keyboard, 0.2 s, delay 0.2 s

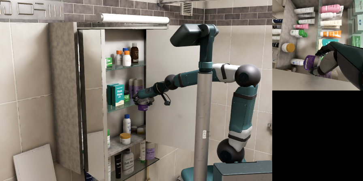R 36 385 1479, -11 70 70, -99 -14 -2, 51, tips 15 14 124, 21 78 125, 4 81 126. Camera 623, 0 21 98, 100 0 0

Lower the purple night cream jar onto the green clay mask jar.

> a14 r29 w24 e1 x15
